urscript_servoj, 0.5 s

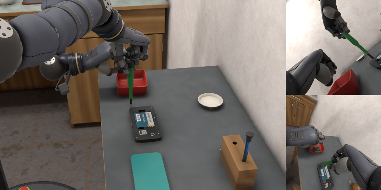R joints 51 44 -87 118 33 -49 29, 417 -53 1021, 7 -1 -100, 58 82 3, 1, tips 17 37 124, 17 62 125, 7 45 63, -10 43 56, -22 42 51. L joints 12 17 -85 83 -82 -94 104, 409 64 961, 83 26 -49, -51 2 -86, 0, tips 21 -44 81, 17 -48 124, 6 -44 74, -10 -40 66, -23 -38 60. Torso joints 921. Base. Camera 509 -868 1489, -6 83 -56, 100 7 -1
servoj([0.8964, 0.7599, -1.5149, 2.0640, 0.5748, -0.8560, 0.5141]) # right
rq_move(253) # right
set_thumb([0.017, 0.037, 0.124]) # right
set_index([0.017, 0.062, 0.125]) # right
set_middle([0.007, 0.045, 0.063]) # right
set_ring([-0.010, 0.043, 0.056]) # right
set_little([-0.022, 0.042, 0.051]) # right
servoj([0.2012, 0.3021, -1.4857, 1.4481, -1.4340, -1.6334, 1.8132]) # left
rq_move(255) # left
set_thumb([0.021, -0.044, 0.081]) # left
set_index([0.017, -0.048, 0.124]) # left
set_middle([0.006, -0.044, 0.074]) # left
set_ring([-0.010, -0.040, 0.066]) # left
set_little([-0.023, -0.038, 0.060]) # left
set_torso([0.921])
set_base([0.000, 0.000, 0.0000])

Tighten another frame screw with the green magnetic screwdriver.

servoj([0.7220, 0.6496, -1.4041, 2.1229, 0.2225, -1.2570, 1.0009]) # right
rq_move(255) # right
set_thumb([0.017, 0.055, 0.117]) # right
set_index([0.019, 0.044, 0.119]) # right
set_ring([-0.010, 0.042, 0.056]) # right
set_little([-0.021, 0.041, 0.051]) # right
servoj([0.2024, 0.3033, -1.4849, 1.4513, -1.4325, -1.6321, 1.8109]) # left
set_index([0.017, -0.048, 0.125]) # left
set_middle([0.006, -0.044, 0.075]) # left
set_torso([0.920])
set_base([0.000, 0.000, -0.0002])
